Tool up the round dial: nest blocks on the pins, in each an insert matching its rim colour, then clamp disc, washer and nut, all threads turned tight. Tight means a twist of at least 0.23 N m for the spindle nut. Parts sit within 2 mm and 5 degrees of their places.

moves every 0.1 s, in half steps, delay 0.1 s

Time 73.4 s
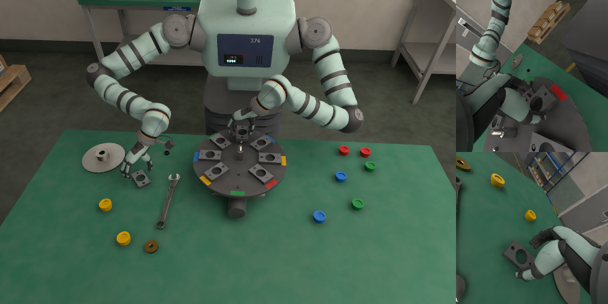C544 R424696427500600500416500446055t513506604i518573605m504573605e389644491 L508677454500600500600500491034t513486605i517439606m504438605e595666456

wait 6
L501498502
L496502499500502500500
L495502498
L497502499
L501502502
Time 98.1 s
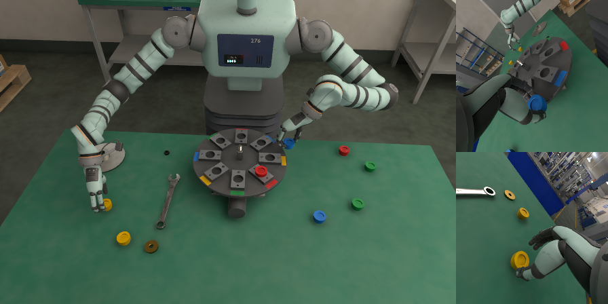C544 R402694398500600500510500400051t512507604i518571605m503571605e397663493 L542674439501600500595499530028t513483604i518442605m503442605e627657475

L407488530501534502500e426512433
L433502521501522502500
L462512513499510503500
L484510510
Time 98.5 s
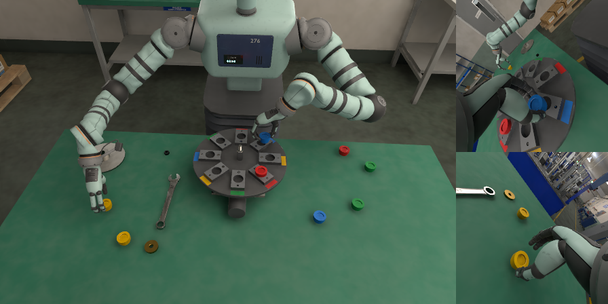C544 R402695398500600500510500400051t512507604i518571605m503571605e397663493 L525673444501600500599499510028t513483604i518442605m503442605e613659461

hold
L501498502500500500500
hold
hold
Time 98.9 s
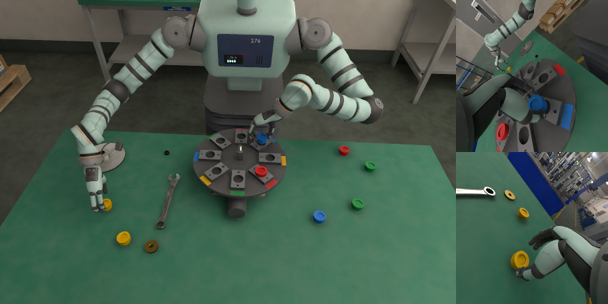C544 R402694398500600500510500400051t512507604i518571605m503571605e397663494 L523674445500600500600500509028t513483604i518442605m503442605e611660461

hold
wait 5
L501500504
L502506506
L501508504
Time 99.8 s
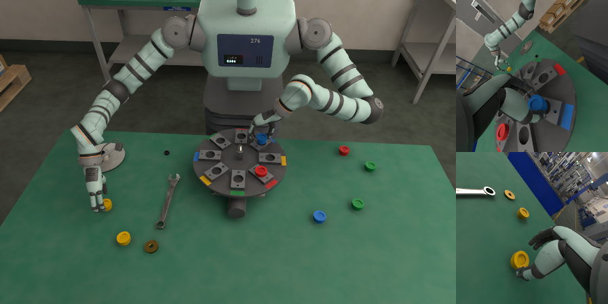C544 R402694398500600500510500400051t512507604i518571605m503571605e397663493 L523674445500600500600500509028t513483604i518442605m503442605e611661461

L501506502
L501506502
L501508502
L501508502
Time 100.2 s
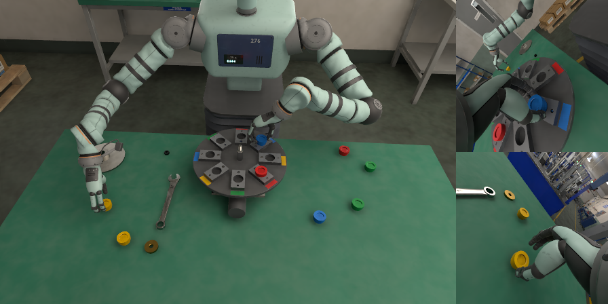C544 R402694398500600500510500400051t512507604i518571605m503571605e397663493 L523677445500600500600500509028t513483604i518442605m503442605e611663463

L501506502
L503502501
hold
hold
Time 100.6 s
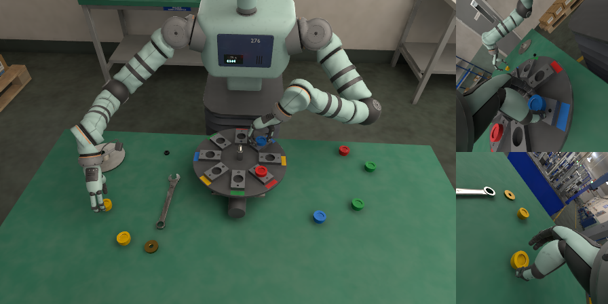C544 R402694398500600500510500400051t512507604i518571605m503571605e397663493 L523678445500600500600500509028t513483604i518442605m503442605e611663463

L501500502t501486497i499509498m500505499
L501498502t500497500i500502500m500501500
Lt500501500i500499500m500499500
L501498502t500501500i500498500m500498500
Lt500501500i500498500m500498500
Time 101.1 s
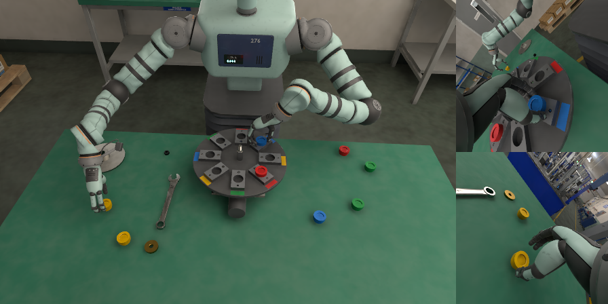C544 R402694398500600500510500400051t512507604i518571605m503571605e397663493 L523678445500600500600500509032t513485605i518441605m503441605e611663463

Lt500502500i500497500m500497500
Lt500506500i500492500m500492500
L503494501t500510500i500487500m500489500
L504480501t500510499i499487499m500490500
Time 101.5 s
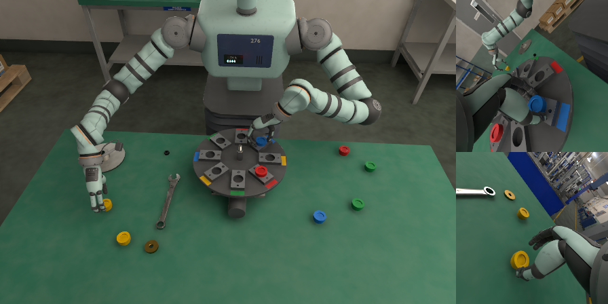C544 R402694398500600500510500400051t512507604i518571605m503571605e397663493 L523678445500600500600500509037t513487605i518438605m503438605e611663463

L511464501500496500500t500503500i499495500m500495500
L541462496500490500500t500499500e532474508
L574470493500486500500i500502500e561476536
L595490494500482500500e575482563
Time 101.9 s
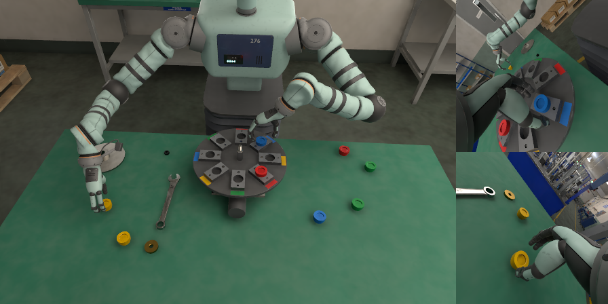C544 R402695398500600500510500400051t512507604i518571605m503571605e397662493 L527672444500600500599500513054t512494604i517427605m503429605e614659462

L602510496500480500500i500501500e576490584
L604522500500482500500e569496597
L603528504502482499500e559496604
L601530510501480497500e550496608
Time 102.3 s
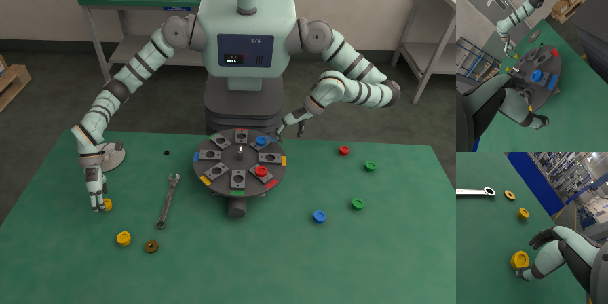C544 R402694398500600500510500400051t512507604i518571605m503571605e397662493 L551674443499600500596501528052t512493604i517429605m503429605e634656486

L598532515499480498500e538498610
L600534520499480498500e526502612
L599532523499480498500e515504611
L598532527499482498500e503506607
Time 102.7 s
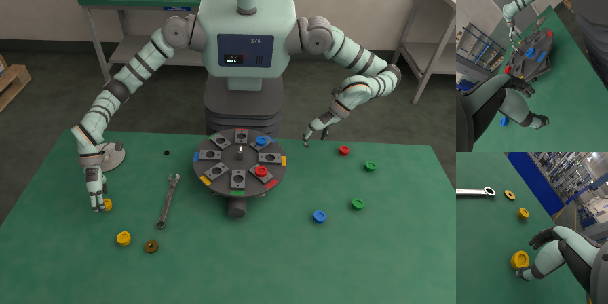C544 R402694398500600500510500400051t512507604i518571605m503571605e397663493 L573681446499600500590501543052t512493604i517429605m503429605e641656511

L596532532501482497500e493510602
L590534534501480497500e486508594
L581534533499482498500e482508582
L558532526499488498500e482512557
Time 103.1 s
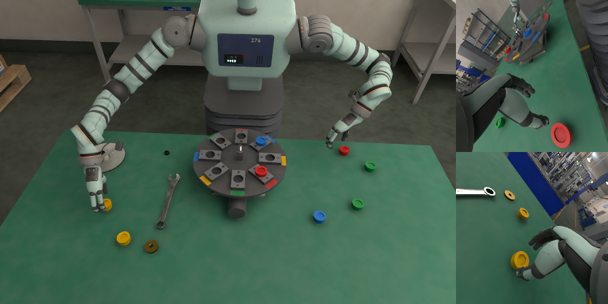C544 R402694398500600500510500400051t512507604i518571605m503571605e397662493 L591688452499600500584501553052t512493604i517429605m503429605e639657528

L533528516
L515518507
L504508505
hold
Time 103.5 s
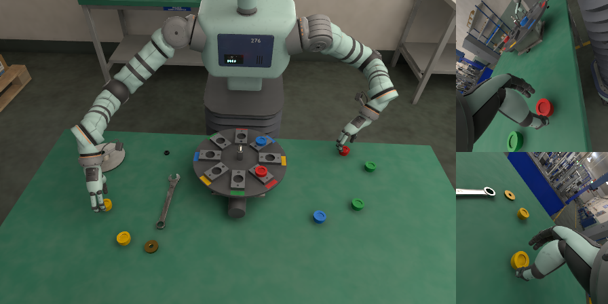C544 R402694398500600500510500400051t512507604i518571605m503571605e397663493 L600694456500600500582500558052t512493604i517429605m503429605e636660537

L501498502
hold
hold
L500510500t500497500i500503500m500503500
L500522500t500495500i500505500m500505500
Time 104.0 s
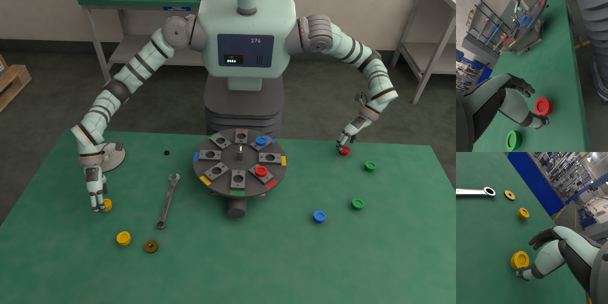C544 R402694398500600500510500400051t512507604i518571605m503571605e397663493 L600695456500600500582500558052t512493604i517429605m503429605e635660537

L501524502i500505500
L501518502t500495500i500505500m500505500
L501508502t500496500i500505500m500505500
Lt500496500i500505500m500505500
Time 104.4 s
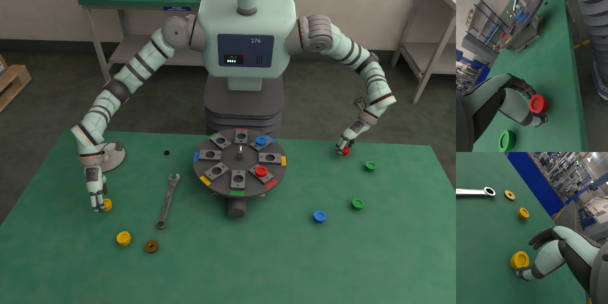C544 R402694398500600500510500400051t512507604i518571605m503571605e397663493 L600700455500600500582500558040t512488605i517435605m503434605e634663538

L501498502t500496500i500505500m500505500
Lt500496500i500505500m500505500
Lt500496500i500505500m500505500
Lt500501500i500499500m500505500
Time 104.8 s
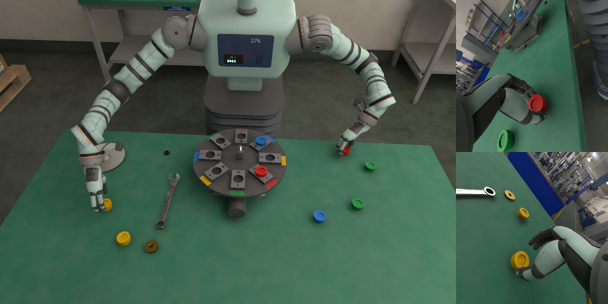C544 R402694398500600500510500400051t512507604i518571605m503571605e397663493 L600700455500600500582500558033t512485605i517439605m503440605e634663538

Lt500496500i500502500m500501500
Lt501488498i500507498m500502499
Lt501483496i500510497m501503498
Lm501504498
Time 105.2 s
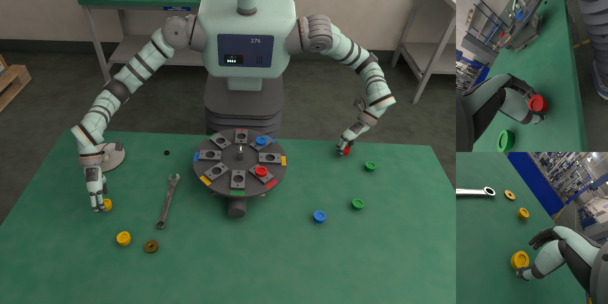C544 R402694398500600500510500400051t512507604i518571605m503571605e397663493 L600700455500600500582500558030t513484605i518441605m503442605e634663538

L498494501t501484497i500511498m500506499
L496480499t501484497m500507499
L488466496500502500500m500507498
L467454484500508500500t502483496i499512497e520484459
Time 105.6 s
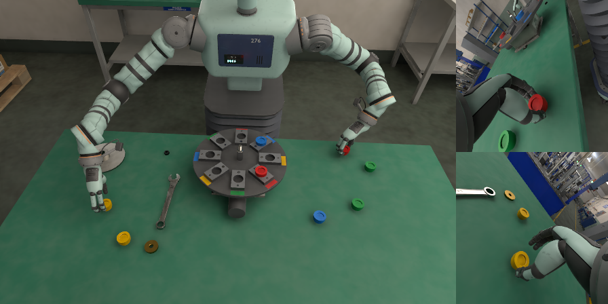C544 R402694398500600500510500400051t512507604i518571605m503571605e397663493 L600698455500600500582500558029t512483605i519441605m503442606e635662537

L441448472501512502500e523486431
L424452465501514502500t502482496e522486412
L414458466500514500500t501480495i499512497e515488404
L411460469500514500500t502478494i499514496m501507498e507488398
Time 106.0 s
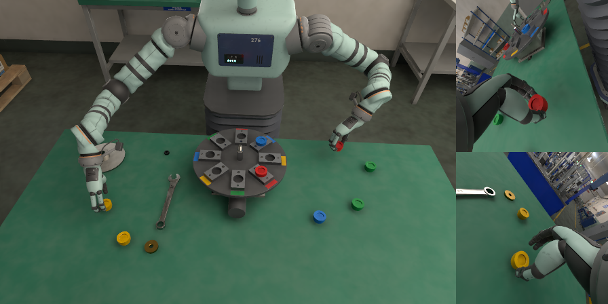C544 R402694398500600500510500400051t512507604i518571605m503571605e397662493 L586688449500600500587499550029t513483605i518441605m503442605e640657518

L409460475499516503500e497490395
L407460482499516503500e489494394
L406460484499516503500e478496393
L405460489499516503500e467498393
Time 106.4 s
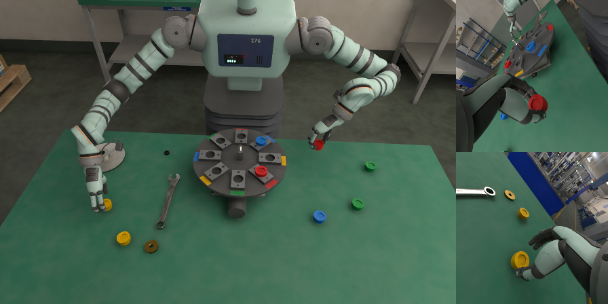C544 R402694398500600500510500400051t512507604i518571605m503571605e397663493 L568681444501600500591499541028t513483605i518441605m504442605e639656501

L403460495501514502500e457500394
L404462504501514502500e446498398
L403462508499516503500e439498405
L402468515499516503500e429502410
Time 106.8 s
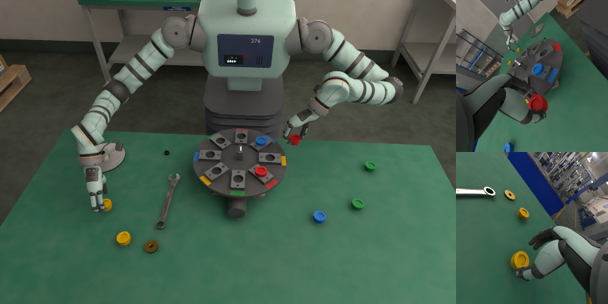C544 R402694398500600500510500400051t512507604i518571605m503571605e397662493 L544672442501600500596499529028t513483605i518441605m504442605e627654472

L402476521501516502500e421506417
L402486528501516502500e416508428
L401496532499516503500e411512440
L409506536499514503500e412520454
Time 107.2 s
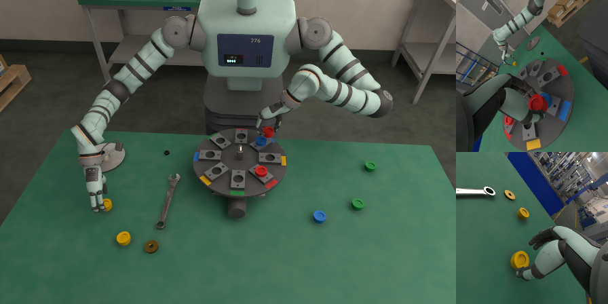C544 R402695398500600500510500400051t512507604i518571605m503571605e397662493 L526668446501600500598499519028t513483605i518441605m504442605e614654459

L419516536501514502500e421526473
L448524527e447530493
L474524516501504502500e473530507
L493516509
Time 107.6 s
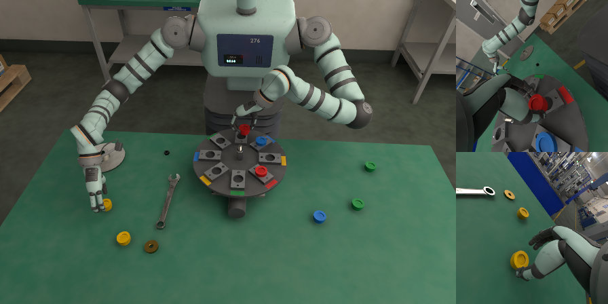C544 R402695398500600500510500400051t512507604i518571605m503571605e397663494 L508673453501600500600499510028t513483605i518441605m504442605e597660453

hold
L501498502498500501500
hold
hold
